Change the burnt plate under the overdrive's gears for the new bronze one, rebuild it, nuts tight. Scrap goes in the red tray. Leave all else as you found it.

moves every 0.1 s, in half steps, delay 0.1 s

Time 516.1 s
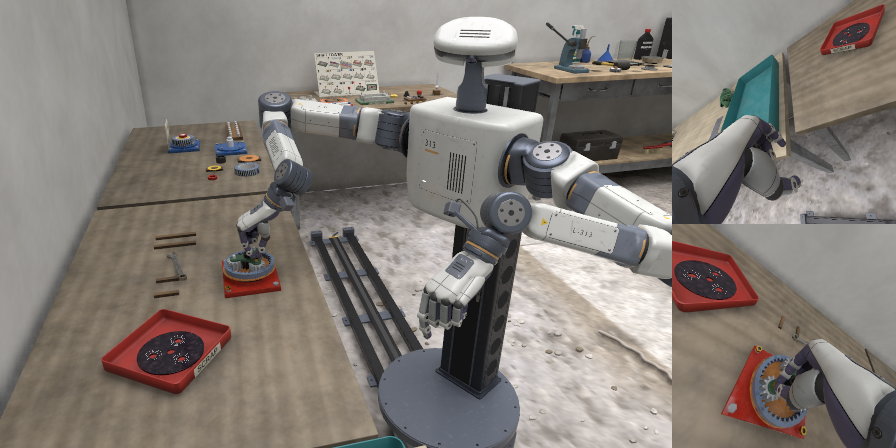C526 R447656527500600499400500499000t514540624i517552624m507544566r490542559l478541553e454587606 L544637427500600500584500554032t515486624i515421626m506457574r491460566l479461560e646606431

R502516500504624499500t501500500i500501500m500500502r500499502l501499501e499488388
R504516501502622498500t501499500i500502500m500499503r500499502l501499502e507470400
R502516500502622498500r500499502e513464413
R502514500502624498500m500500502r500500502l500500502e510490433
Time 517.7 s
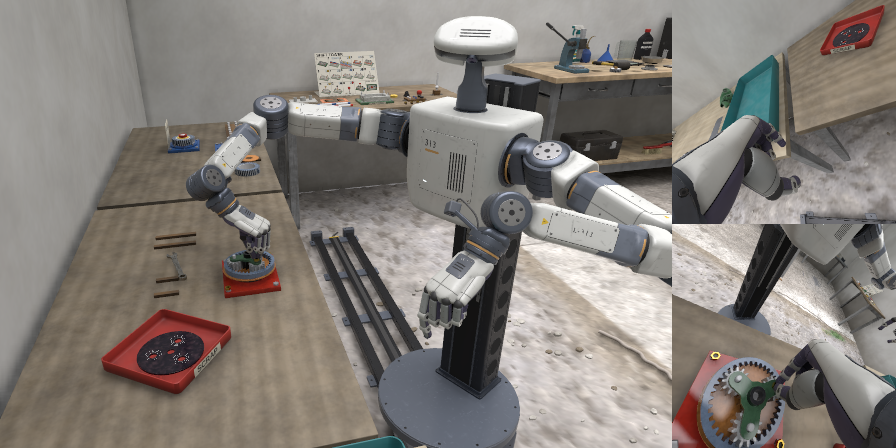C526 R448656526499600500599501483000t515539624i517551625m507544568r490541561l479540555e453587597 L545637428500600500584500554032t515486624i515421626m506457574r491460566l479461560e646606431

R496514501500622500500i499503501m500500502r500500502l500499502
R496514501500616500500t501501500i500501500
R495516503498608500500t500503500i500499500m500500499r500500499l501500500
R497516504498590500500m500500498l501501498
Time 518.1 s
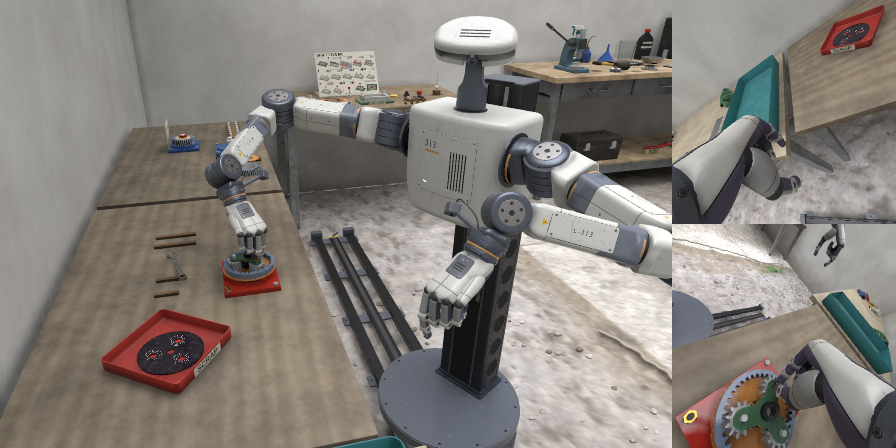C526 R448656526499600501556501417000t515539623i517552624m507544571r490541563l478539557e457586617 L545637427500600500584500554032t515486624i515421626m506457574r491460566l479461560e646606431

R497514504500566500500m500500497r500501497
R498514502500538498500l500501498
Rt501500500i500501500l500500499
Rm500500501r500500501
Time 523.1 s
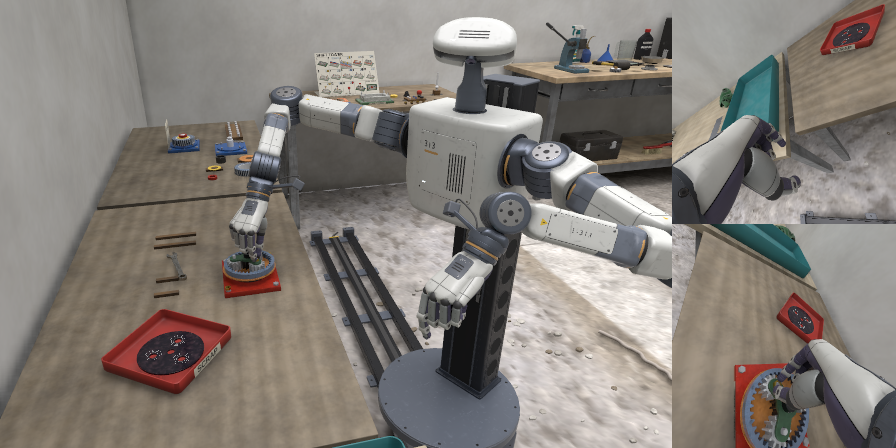C526 R447657526500600500464500407000t515537625i516557626m507544574r490540566l479539559e461586629 L544637427500600500584500554032t515486624i515421626m506457574r491460566l479461560e646607431

R500506502t500505498i501494498m500500497r500500497l501500497
R500510502t500506499i501494498m500500497r500500497
R500512502500512500500i501493498m500500497r500500497l501501498
R500514502500534498500m500500497r500500497l500500498
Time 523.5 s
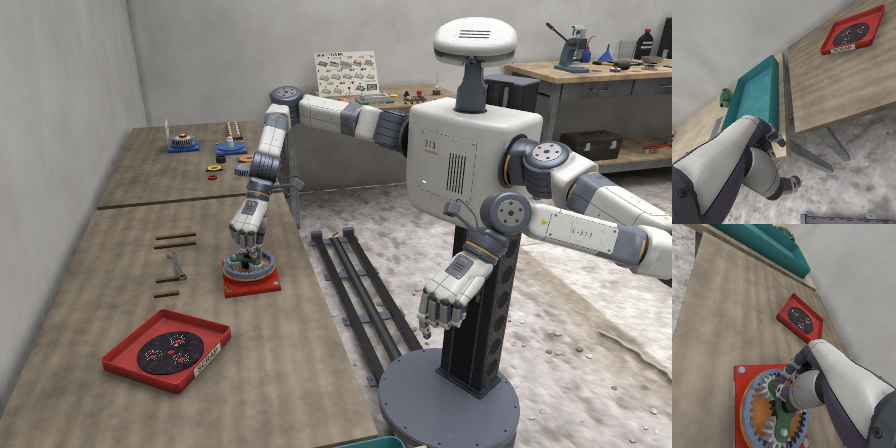C526 R447657526500600500464500407000t515541623i517552624m507544570r490540562l479539556e461586629 L544637427500600500584500554032t515486624i515421626m506457574r491460566l479461560e646607431

R500514502502560498500i501494498m500500497r500500497l500500498
R500514502502584498500t501503499i501497499m500500497l500500498
R500514502502598498500t500501499i500498499m500500497r499501498l500501498
R500514502500612500500t501500500i500499500m500500499r499502499l500501499
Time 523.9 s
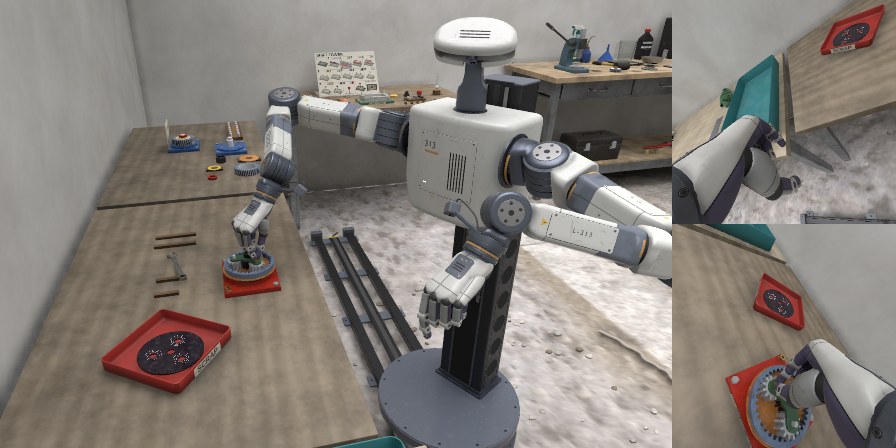C526 R447657526500600500427500431000t515541623i517552624m507544566r491540559l479540553e460587625 L544637427500600500584500554032t515486624i515421626m506457574r491460566l479461560e646607431

R500514502502618500500t500499500i500501500m500500502r499501501l500501501
R502514502502622500500t500501500i500499500l500500502
R502514502502622498500r500500502
R502514502502624498500t501502500i500498500
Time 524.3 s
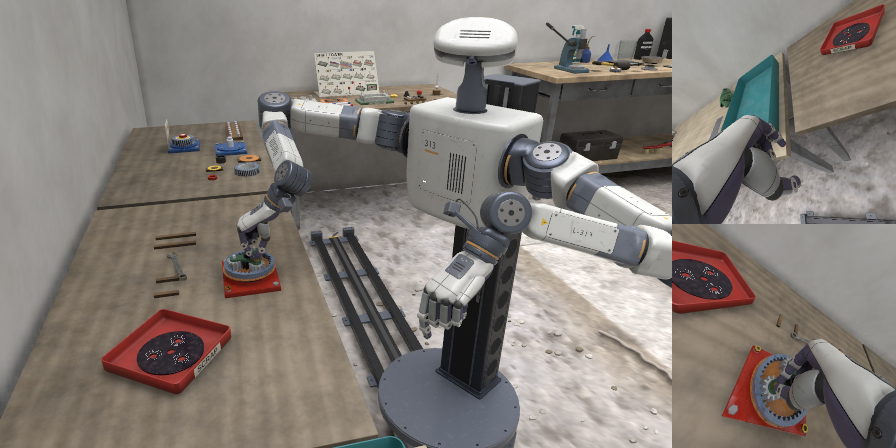C526 R447657527500600499400500503000t515540623i517552624m507544567r490541560l478541554e454586607 L544637427500600500584500554032t515486624i515421626m506457574r491460566l479461560e646607431

R502516502502624498500t501503499r500501500l501500500e497498390
R504516501502622498500t501502500i500499500e505470397
R504516501502622498500t501501500i500501500e512458407
R502514500502624498500t500499500m500500501r500499501l500500501e510478429
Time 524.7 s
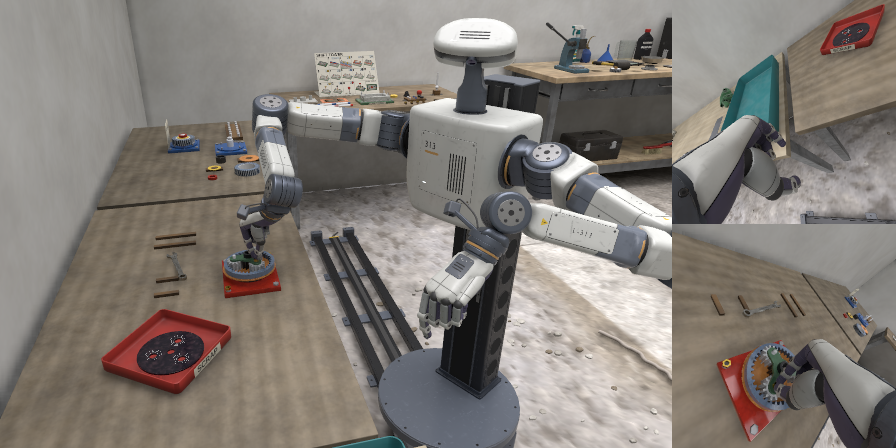C526 R447657527500600499435500576000t515540624i517552625m507544567r490542560l479541555e453584587 L545637428500600500584500554032t515486624i515421626m506457574r491460566l479461560e646607431

R502514500502624498500i500502500m500500502r500499502l500499501e507502448
R502514498500624498500m500500503l500499502e504508462
R502514498500622498500t501500500i500500501e501514484
R500514498500622500500t500504499i500496499m500500499r500500499l501500500e496524501
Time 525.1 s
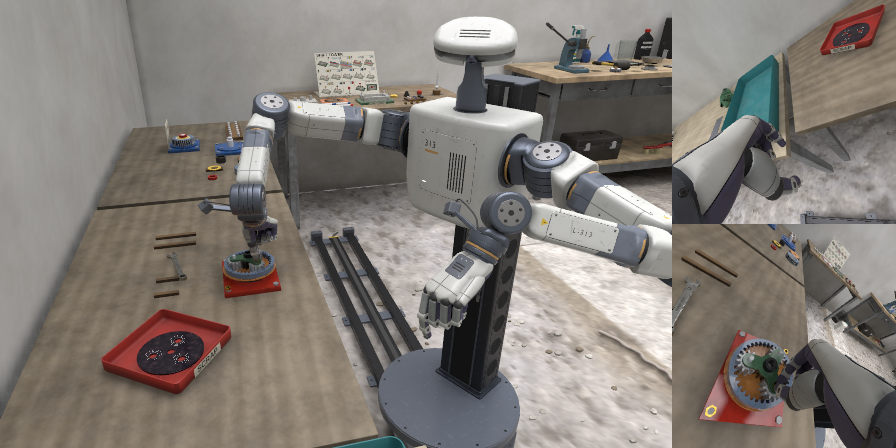C526 R447657527500600500513500599000t515540623i517553624m507544570r490541562l478540556e455581576 L544637427500600500584500554032t515486624i515421626m506457574r491460566l479461560e646606431

R500514498500622498500m500500497r500501498l501501498e492528521
R498514498500622498500t501506498i501496498r500500497e491524539
R498514498498622500500t501504499i501497499m500500497r500501497l500501498
R498514498500622500500i500498499l500501498
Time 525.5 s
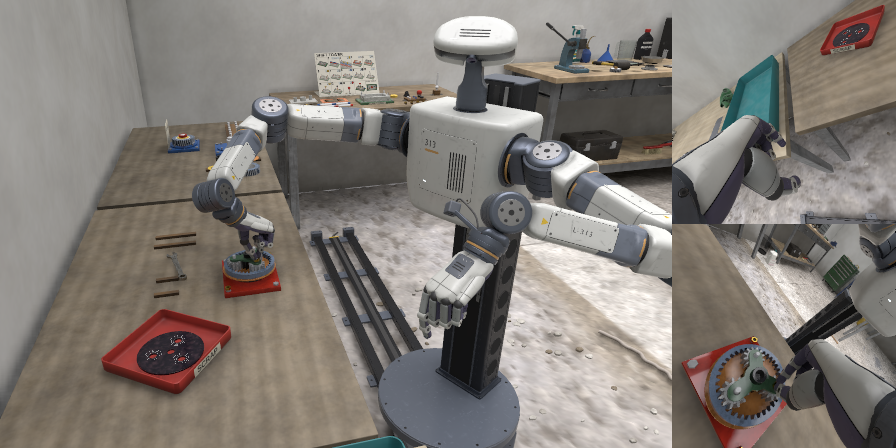C526 R448657527500600500581500558000t515540623i517552624m507544567r490541560l479540554e454585579 L544637427500600500584500554032t515486624i515421626m506457574r491460566l479461560e646606431

R498514498500624500500i500497499
R496514497500624500500m500500499
R496514499500624500500
R496514499498624500500
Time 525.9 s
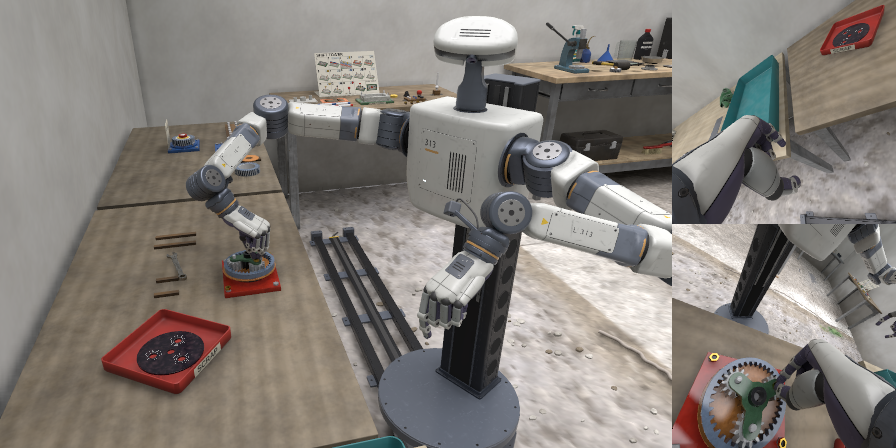C526 R448657526499600501598501479000t515540623i517552624m507544565r490542558l478541553e453587595 L544637428500600500584500554032t515486624i515421626m506457574r491460566l479461560e646606431

R496514501498622500500
R496514501500618500500
R496514501500610498500
R497514504500594500500
